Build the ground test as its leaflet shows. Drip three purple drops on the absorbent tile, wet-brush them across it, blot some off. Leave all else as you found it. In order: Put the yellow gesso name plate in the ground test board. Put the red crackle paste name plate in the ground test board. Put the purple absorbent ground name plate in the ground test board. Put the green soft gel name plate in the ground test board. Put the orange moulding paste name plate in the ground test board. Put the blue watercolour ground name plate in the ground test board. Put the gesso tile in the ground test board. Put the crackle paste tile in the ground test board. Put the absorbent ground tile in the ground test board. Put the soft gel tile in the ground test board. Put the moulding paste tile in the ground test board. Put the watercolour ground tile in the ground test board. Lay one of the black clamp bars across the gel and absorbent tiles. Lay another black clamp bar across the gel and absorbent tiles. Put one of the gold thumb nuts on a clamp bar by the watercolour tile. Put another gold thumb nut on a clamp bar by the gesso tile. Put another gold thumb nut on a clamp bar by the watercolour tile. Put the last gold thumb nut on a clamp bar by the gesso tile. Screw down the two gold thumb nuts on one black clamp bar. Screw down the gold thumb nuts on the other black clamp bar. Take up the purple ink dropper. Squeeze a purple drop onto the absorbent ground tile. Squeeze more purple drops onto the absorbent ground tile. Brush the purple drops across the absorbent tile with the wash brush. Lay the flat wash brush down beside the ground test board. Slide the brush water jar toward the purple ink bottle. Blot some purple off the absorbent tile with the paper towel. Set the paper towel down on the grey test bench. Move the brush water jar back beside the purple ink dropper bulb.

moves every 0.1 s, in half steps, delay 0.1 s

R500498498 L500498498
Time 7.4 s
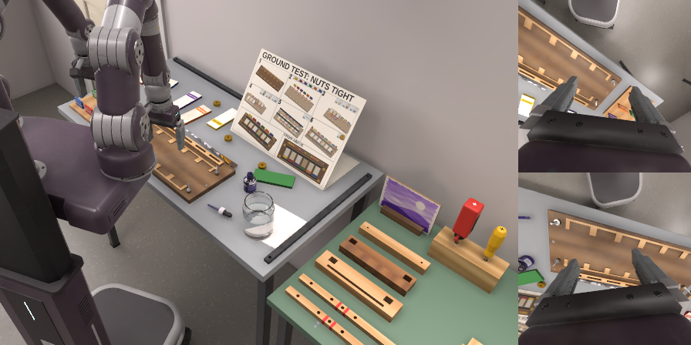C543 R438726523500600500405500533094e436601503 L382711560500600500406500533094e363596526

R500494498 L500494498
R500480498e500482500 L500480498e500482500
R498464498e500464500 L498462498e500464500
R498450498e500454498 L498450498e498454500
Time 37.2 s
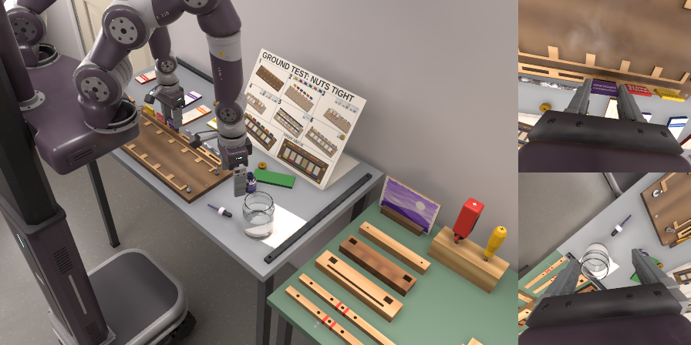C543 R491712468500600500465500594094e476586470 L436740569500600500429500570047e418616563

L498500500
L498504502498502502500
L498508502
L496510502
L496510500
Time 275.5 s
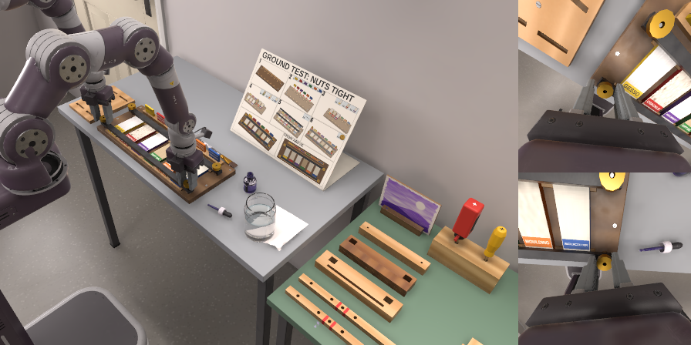C543 R456743497501600500588500453027e438621478 L376743575500600500595500470037e361622552

R500500500500392500500 L500498498502394500500
R500500500500390500500 L498498498502390500500
R500498498500390500500 L498498498500390500500
R498498498500390500500 L498498500500388500500
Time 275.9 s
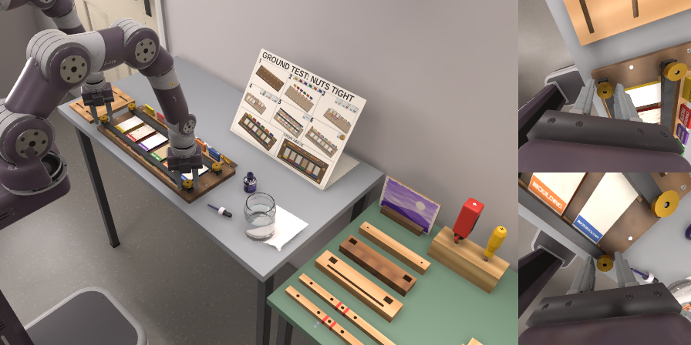C543 R456744497501600500597499523037e438621478 L376743575500600501591500540037e361622552

R498498498500390500500 L500498500500388500500
R500498500500390500500 L500498498500390500500
R500498500500390500500 L498498498500390500500
R498498498500388500500 L498498498500390500500
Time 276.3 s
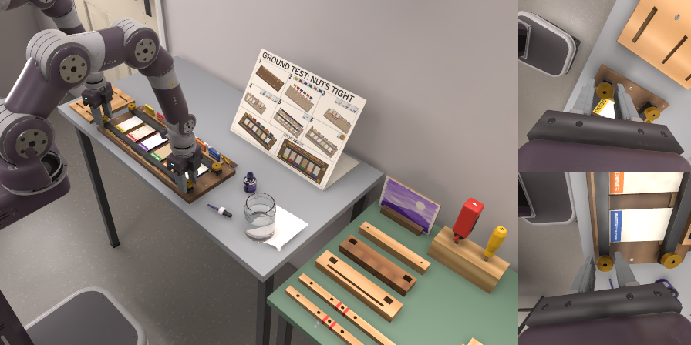C543 R456744497501600500550499587037e438621478 L376743576500600501533499594037e361622552

R498498498500390500500 L498498498500390500500
R500498498500390500500 L500498498500390500500
R500500498500390500500 L500498498500390500500
R500500498500390500500 L500498498500390500500
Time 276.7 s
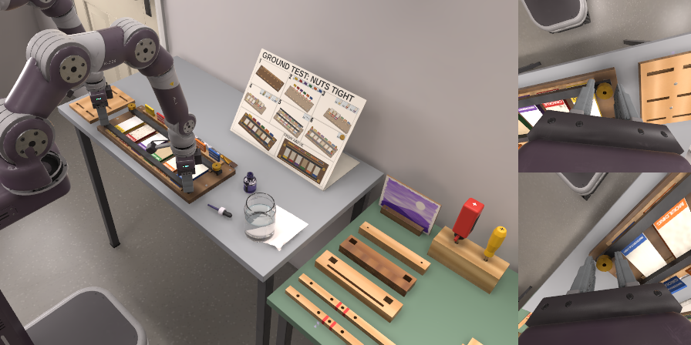C543 R456744497501600501471500596037e438621478 L376743575500600501454500589037e361622552

R498498498500390500500 L498500498500390500500
R498498498500390500500 L498500500500390500500
R498498498500390500500 L498498500500390498500
R498498498500390498500 L500496498500390498500
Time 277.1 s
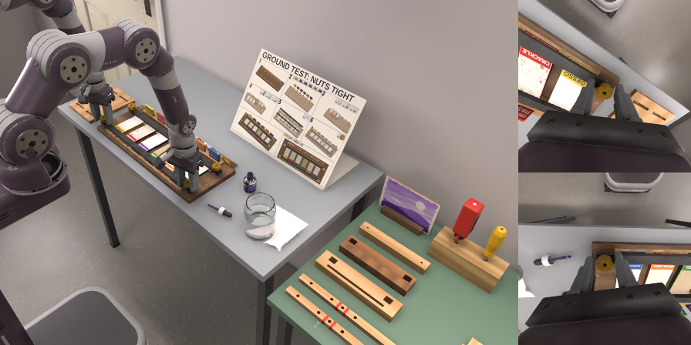C543 R456744497500600501410500544037e438621478 L376744575500600500404500527037e361622552

R500498498500390498500 L500498498500390500500
R500500500500390500500 L498498498500390500500
R500500500500390500500 L498498498500390500500
R498498498500390498500 L500498498500390500500
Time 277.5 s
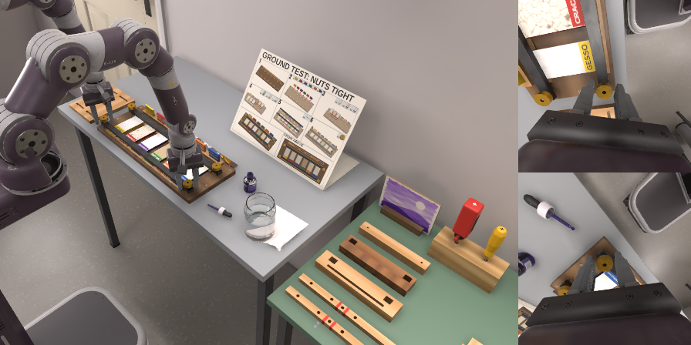C543 R457744497500600501410500456037e438622478 L376743576500600500420500440037e360622552

R498498498500390498500 L500498498500390500500
R498498498500390500500 L498498498500390500500
R498498498500390500500 L498498498500390500500
R500498498500390500500 L498498498502390500500
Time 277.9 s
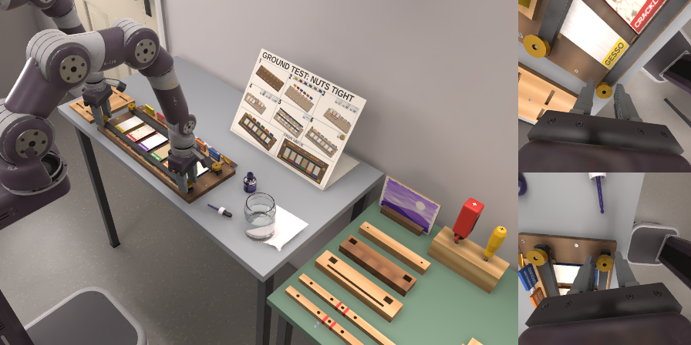C543 R456744497500600501461501408037e438621478 L376743575500600500479500402037e361622552

R500498498500388498500 L500498500502390500500
R498498498500396498500 L500498498500398500500
R498498498500436500500 L498498498500436500500
R500498500500476500500 L498498498500476500500
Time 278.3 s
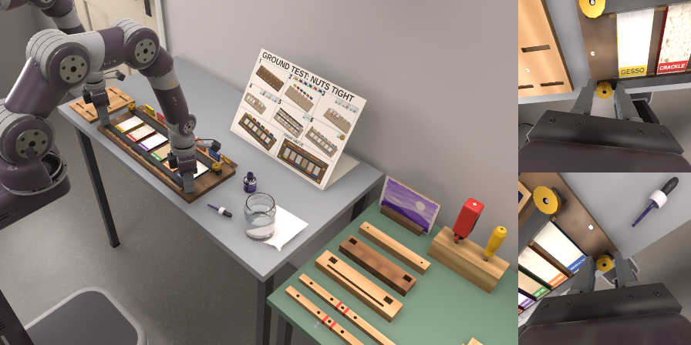C543 R456744497501600500539500408037e438621478 L376743575500600500555500416037e361622552

L500498498500496500500
hold
R498498498500502500463 L498498500500502500463
R498498498500508500500 L498498500500506500500
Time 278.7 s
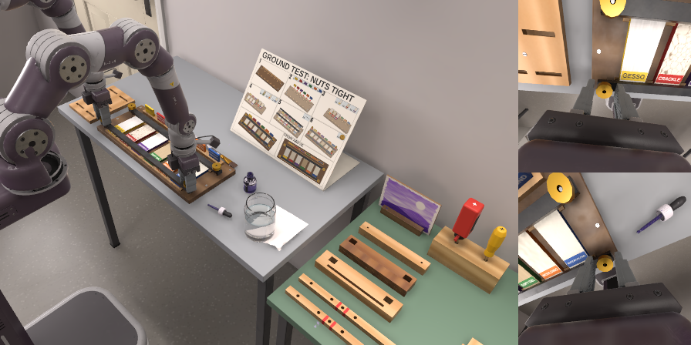C543 R456744497501600500549500413037e438621478 L376743575500600500564500423037e361622552

R498498498500518500500 L498498498500518500500
R498498498502554500500 L500500498500554500500
R498498498502590500500 L500500498500590500500
R498498498500608500500 L500498498500606500500
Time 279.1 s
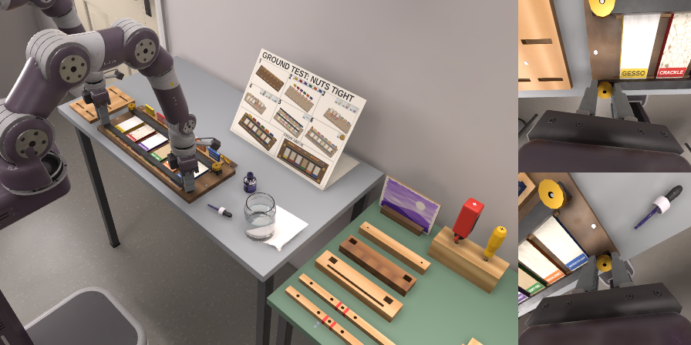C543 R456744497501600501531500405027e438621478 L376743576500600500548500412027e361622552

R498498498500610502500 L500498498500610500500
R498498500500610502500 L500498498500612498500
R498498498500610500500 L500498498500610498500
R498498498500610500500 L500498498500610500500
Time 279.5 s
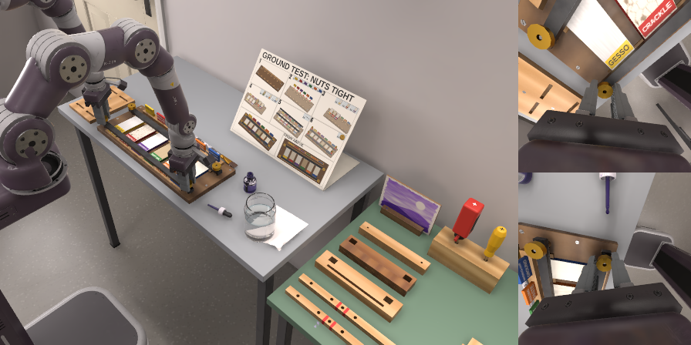C543 R456744497500600500453501412027e438621478 L376743576500600500470500405027e361622552

R498498498500610500500 L498498496500610500500
R498498498500610500500 L498498496500610500500
R498498498502610500500 L498498496500610500500
R498498498502610500500 L498498496500610500500
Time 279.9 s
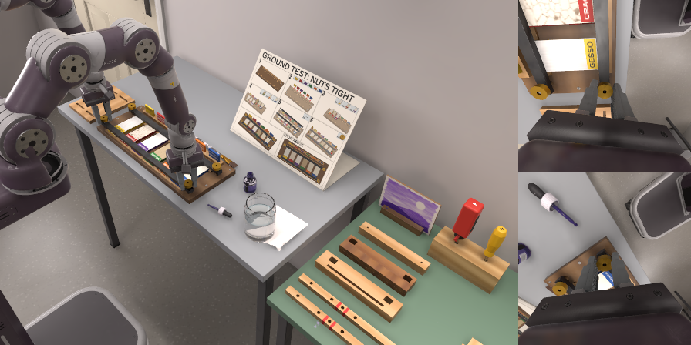C543 R456744497501600500404501473027e438621478 L376743576500600500410500456027e361622552

R498498498500610500500 L498498496500610500500
R498498498500610502500 L498498496500610500500
R498498498502612502500 L498498496500612500500
R498498498502612500500 L498498496500612500500
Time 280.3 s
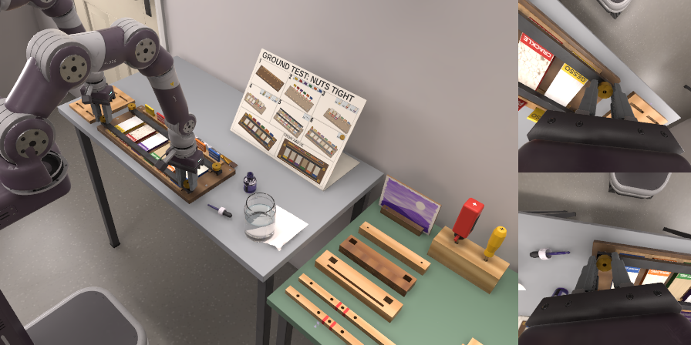C543 R456744497501600500414500552027e438621478 L376743576500600501406500535027e361622552

R498498498502610500500 L498498496500610500500
R498498498502610500500 L496498496500610500500
R498498498502610500500 L496498496500610500500
R498498498502610500500 L496498496500610500500
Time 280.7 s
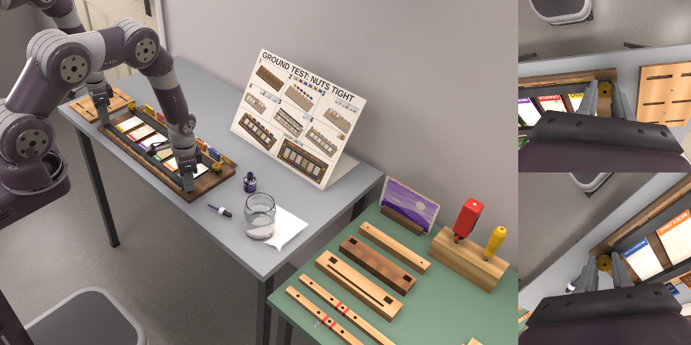C543 R456744497501600500479500598027e438621478 L376743576500600501462500592027e361622552

R498498498502610500500 L496498498500610500500
R498498498502612500500 L496498498500610500500
R498498498502612500500 L496498498500610500500
R498498498502610500500 L496498498500610500500
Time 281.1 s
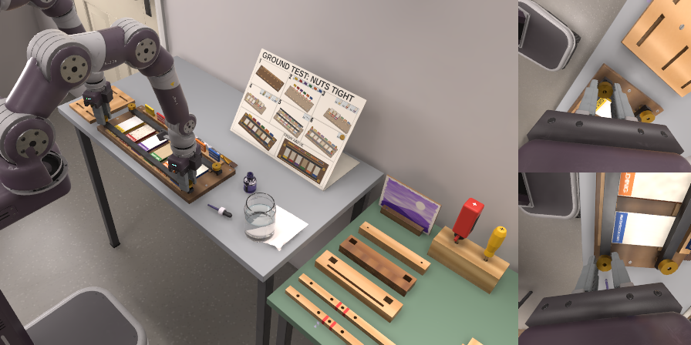C543 R456744497501600500557499582027e438621478 L376743576501600500540499591027e361622552

R498498498500610500500 L496498498500610500500
R498498498500610500500 L498498498502610500500
R498498498500610500500 L498498498502612500500
R498498498500610500500 L498498498500610500500
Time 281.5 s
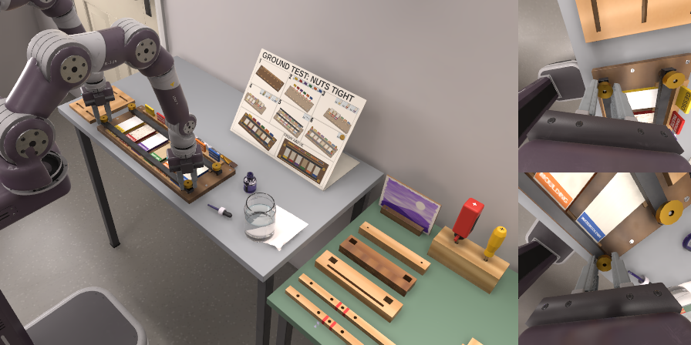C543 R456744497500600501599499515027e438621478 L376744575500600500594499533027e361622552

R498498498500602500500 L498498498500602500500
R498498498500566500500 L498498498500564500500
L498498498500524500500
hold
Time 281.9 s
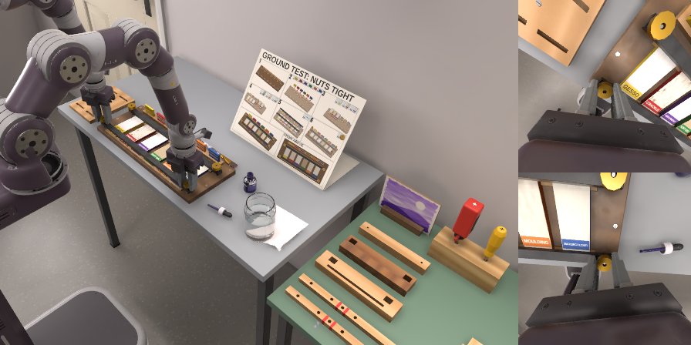C543 R456744497501600500586500449027e438621478 L376744575500600500594500467027e361622552

hold
R498498498500494500510 L498498498500494500510
R498498498500482500500 L498498498500482500500
R500498500500446500500 L498498498500446500500
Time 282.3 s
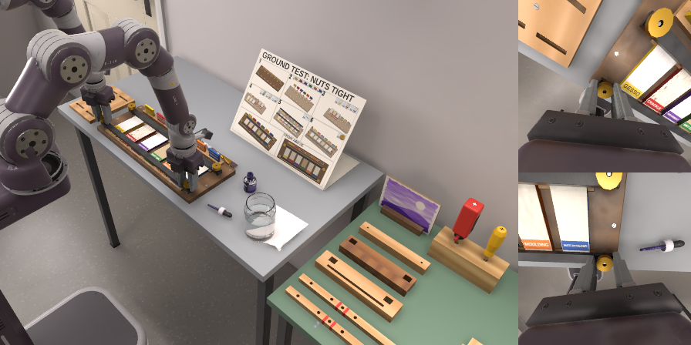C543 R456744497500600500586500449037e438621478 L376744575500600500594500466028e361622552

R500498500500410500500 L500498500500412500500
R500500500500394500500 L500500500500394500500
R498500498500390500500 L500500498500390500500
R498498498500390500500 L498498498500390500500
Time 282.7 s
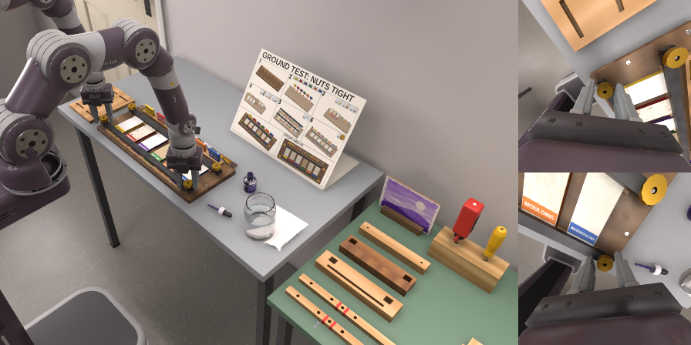C543 R456744497501600500600499503037e438622478 L376744576500600500598500521037e360622552

R500496498502390500500 L498496498500390500500
R500498498500390500500 L498498500500390500500
R498500498500390500500 L500498498500390500500
R498498500500390500500 L500498498500390500500
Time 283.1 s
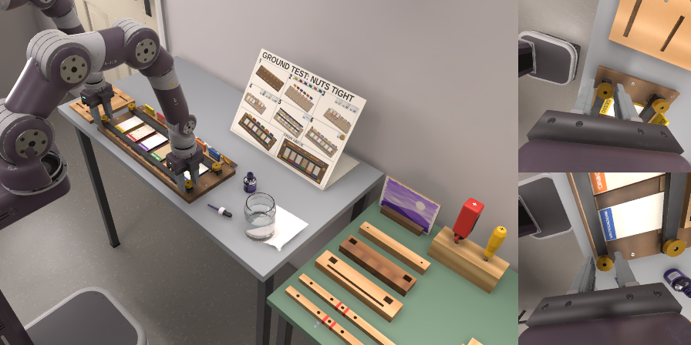C543 R456744497501600501566499575037e438621478 L376744576501600500551499586037e360622552

R500498498500390500500 L500498498500390500500
R500498498500390500500 L498498498500390500500
R498498498500390500500 L498498498500390500500
R498498498500390500500 L500498500500390500500
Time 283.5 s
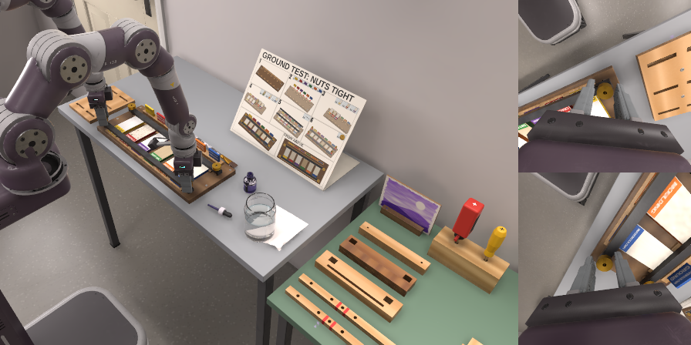C543 R456744497500600501491499600037e438622478 L376744575501600501473499596037e361622552

R498498498500390500500 L500498500500390500500
R500500498500390498500 L498498498500390500500
R500500498500390498500 L498498498500390500500
R498498498500390500500 L498498498500390500500
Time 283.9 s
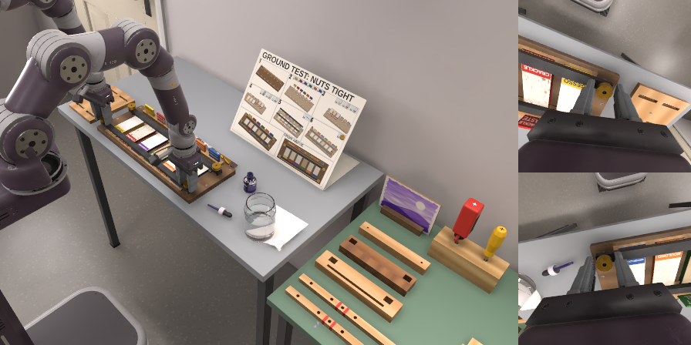C543 R456744497501600501422500562037e438622478 L376744576500600501411500546037e361622552

R498498498500390500500 L500498498500390500500
R498498498500390500500 L500498498500390498500
R498498500500390498500 L500498498500390498500
R500498500500390498500 L498498500500390500500
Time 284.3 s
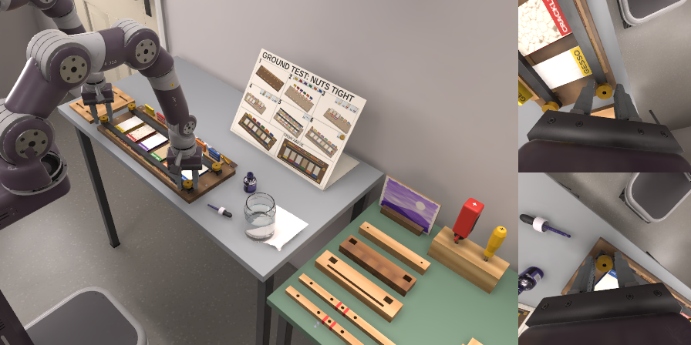C543 R456744497500600501401500485037e438622478 L376744575500600501406500467037e361622552

R500498498500388500500 L498498500500388500500
R500498498500390500500 L498498498500390500500
R498498498500390498500 L500498498500390500500
R498498498500390498500 L500498498500390500500
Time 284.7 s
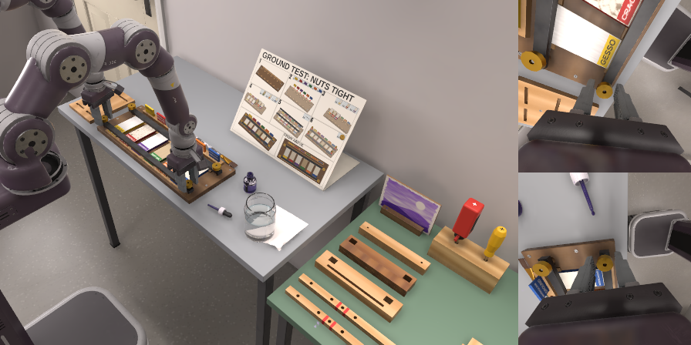C543 R457744497500600501443501418037e438622478 L376744576500600500459500409037e361622552

R498498498500390500500 L498498498500390500500
R500498498500390500500 L498498498502390500500
R500498498500398498500 L500498498502398500500
R500498498500436498500 L500498498500434500500
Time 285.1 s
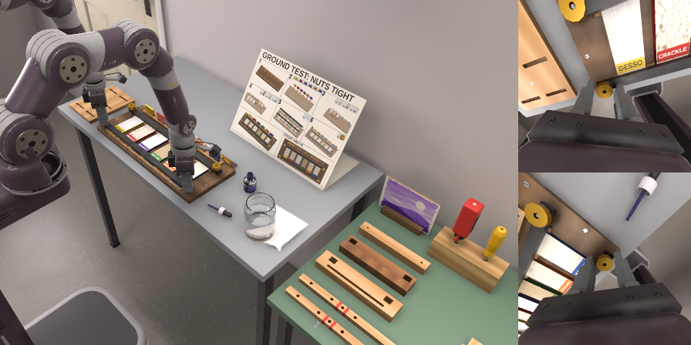C543 R456744497500600500521500402037e438622478 L376744576500600500539500408037e361622552

R498498500500476500500
hold
hold
R500500498500508500463 L498498498500506500463
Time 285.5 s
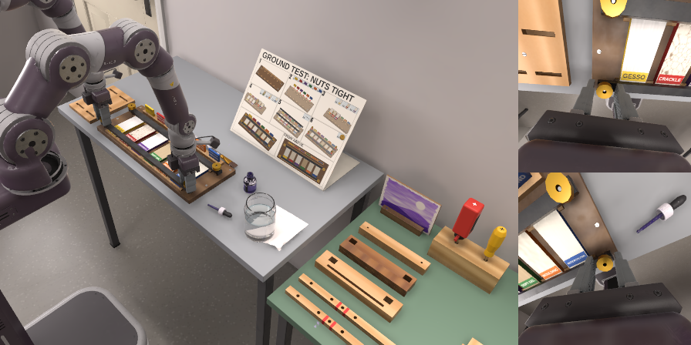C543 R456744497501600500548500412037e438622478 L376744576500600500564500423037e361622552

R500500498500518500500 L498498498500518500500
R498498498502554500500 L500498498500554500500
R498498498502590500500 L500498498500590500500
R498498498500606500500 L500498498500608500500
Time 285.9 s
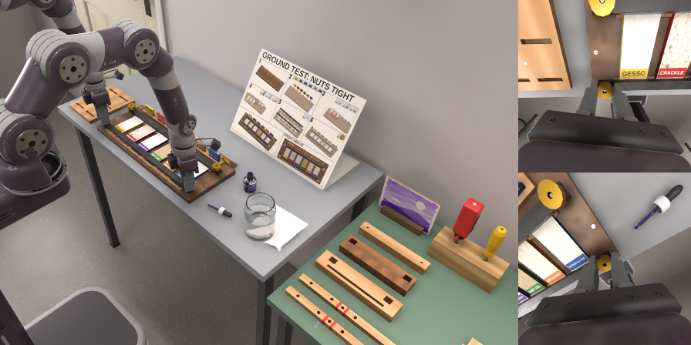C543 R456744497501600501531500405025e438622478 L376744576500600500548500412027e361622552

R498498498500610500500 L500498498500610500500
R498498500500610500500 L500498498500610498500
R498498500500610500500 L500498498500610498500
R498498500502610500500 L500498496500610500500
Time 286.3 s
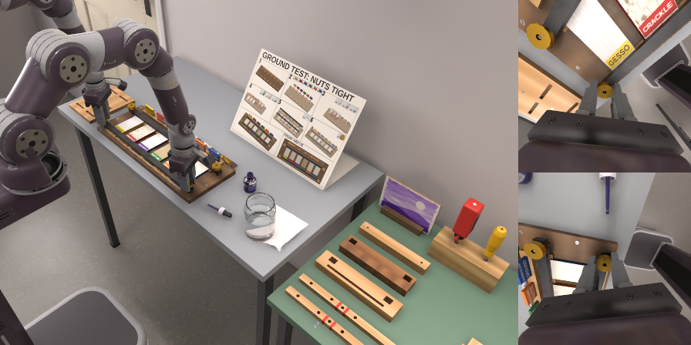C543 R456744497501600500453501412025e438622478 L376744576500600500471500404027e361622552

R498498498502610500500 L500498496500610500500
R498498498502610500500 L500498496500610500500
R498498500502610500500 L498498496500610500500
R498498500502610500500 L498498496500610500500
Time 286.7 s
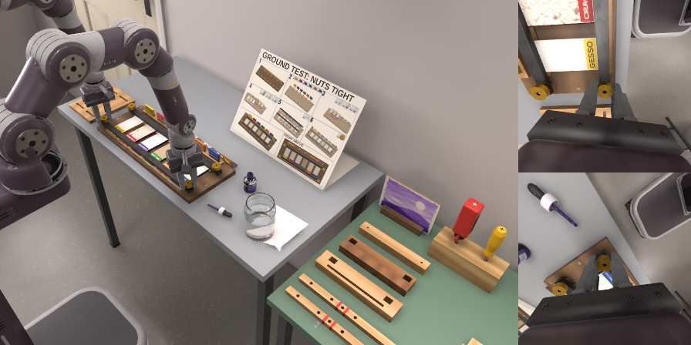C543 R456744497501600500404501473025e438622478 L376744576500600501410500456027e361622552

R498498500502610500500 L498498496500612500500
R498498498502610500500 L498498496500612500500
R498498498502610500500 L498498496500610500500
R498498498502612500500 L498498496500610500500
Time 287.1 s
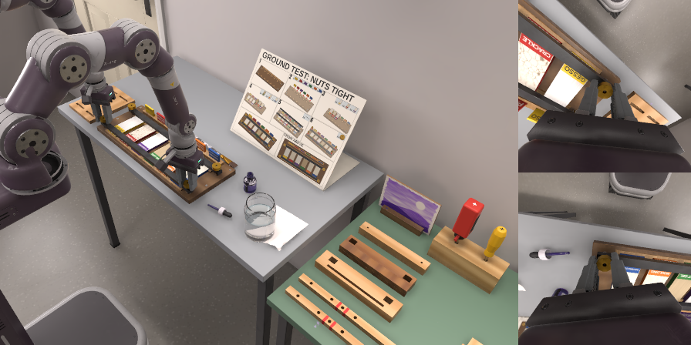C543 R456744497501600500414500552025e438622478 L376744576500600501406500535027e361622552

R498498498502610500500 L498498496500610500500
R498498498502610500500 L496498496500610500500
R498498498502610500500 L496498496500610500500
R498498498502612500500 L496498496500610500500
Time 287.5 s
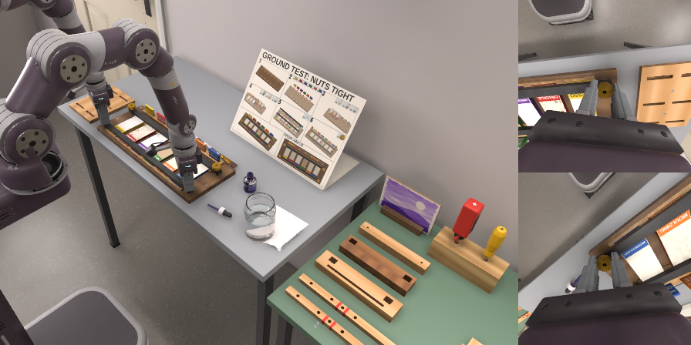C543 R456744497500600500479500598025e438622478 L376744576501600501461500592027e361622552

R498498498502612500500 L496498498500610502500
R498498498502610500500 L496496498500610502500
R498498498502610500500 L496496498500612500500
R498498498502610500500 L496496498500610500500
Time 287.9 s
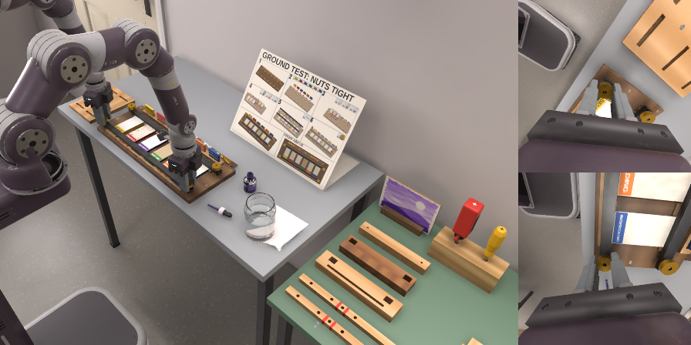C543 R456744497500600500565500576025e438622478 L376744576500600500549499587027e361622552

R498498498500610500500 L496496498500610500500
R498498498500610500500 L496496498500610500500
R498498498500610500500 L498496498500610500500
R498496498500610500500 L498496498502610500500
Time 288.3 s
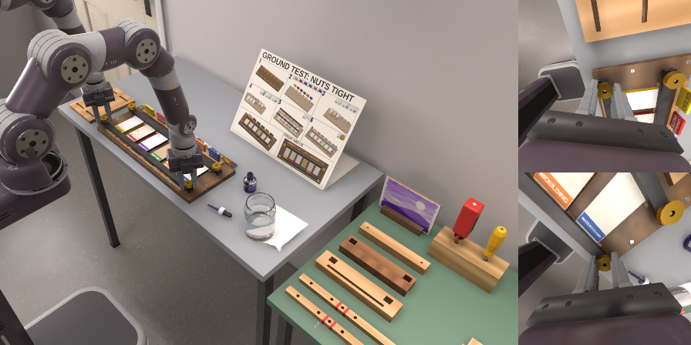C543 R456744497500600500599500515025e438622478 L376744575500600500594500533027e361622552

R498496498500602500500 L498496498502604500500
R498496498500564500500 L498496498500566500500
R498496498500524500500 L498496498500524500500
L498496498500504500500
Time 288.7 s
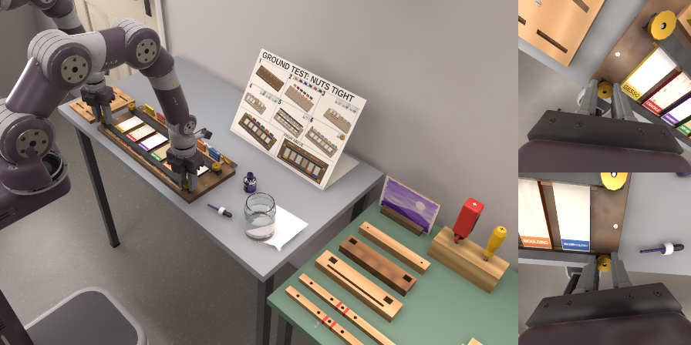C543 R456744497500600501586500450025e438622478 L376744575500600500594500466027e361622552

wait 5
L498494498
hold
hold
R498498498500494500512 L498494498500494500510
R498498498500482500500 L498496498500482500500
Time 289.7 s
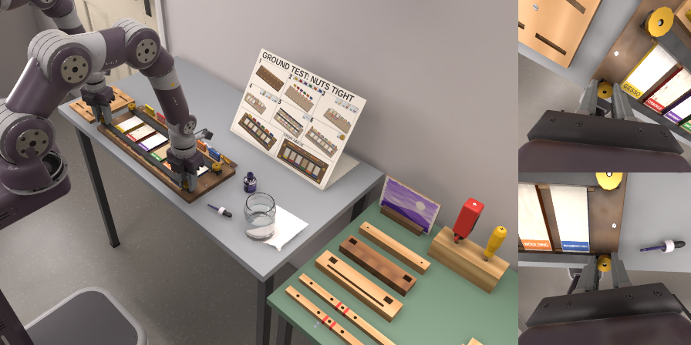C543 R456744497500600501586500448025e438621478 L376744575500600500593500464027e361622552

R498498498500448500500 L498496498500446500500
R500500500500412500500 L498498498500410500500
R500500500500392500500 L500498500500394500500
R500498498500388500500 L500500498500390500500
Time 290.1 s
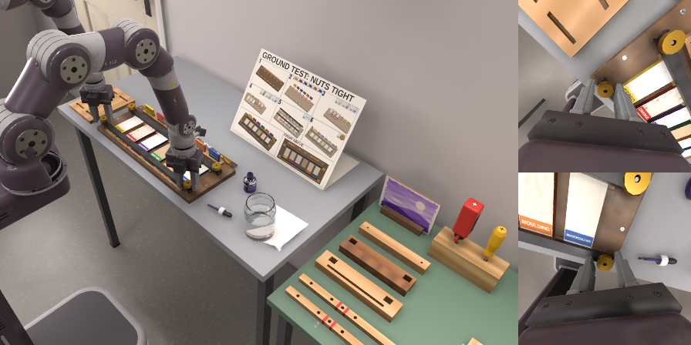C543 R456744497500600500598500482037e438622478 L376743575500600501600500501037e361622552

R498498498500390500500 L500500498500390500500
R498498498500390500500 L498498498500390500500
R498498498500390500500 L498496498500390500500
R500498498500390500500 L498498498500390500500
